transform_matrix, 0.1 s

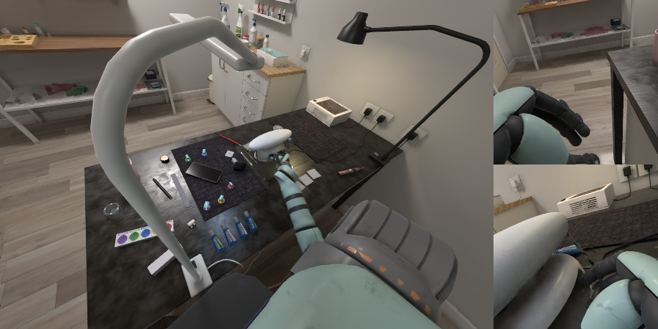R 455 -578 29, 89 -12 -44, -14 -99 0, 37, tips 13 6 104, 13 73 105, 5 37 63. L 419 311 117, 9 -56 -82, -99 -17 0, 17, tips 13 -24 104, 20 -54 105, 6 -54 106. Base. Head -40 41. Camera 143 -55 578, 46 -49 -74, -64 -76 11
right matrix: 0.434 -0.136 0.891 0.455 -0.062 -0.991 -0.121 -0.578 0.899 -0.003 -0.439 0.029; gripper: 0.037; thumb: 0.013 0.006 0.104; index: 0.013 0.073 0.105; middle: 0.005 0.037 0.063
left matrix: 0.142 -0.985 0.095 0.419 -0.808 -0.171 -0.564 0.311 0.572 0.003 -0.820 0.117; gripper: 0.017; thumb: 0.013 -0.024 0.104; index: 0.020 -0.054 0.105; middle: 0.006 -0.054 0.106
base: 0.000 0.000 0.000
head: -0.706 0.711

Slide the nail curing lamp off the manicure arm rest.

right matrix: 0.429 -0.136 0.893 0.459 -0.057 -0.991 -0.123 -0.578 0.902 0.001 -0.433 0.029; gripper: 0.036; thumb: 0.013 0.006 0.105; middle: 0.005 0.036 0.062
left matrix: 0.142 -0.985 0.095 0.418 -0.808 -0.171 -0.564 0.311 0.572 0.003 -0.820 0.117; middle: 0.006 -0.055 0.105
head: -0.703 0.711
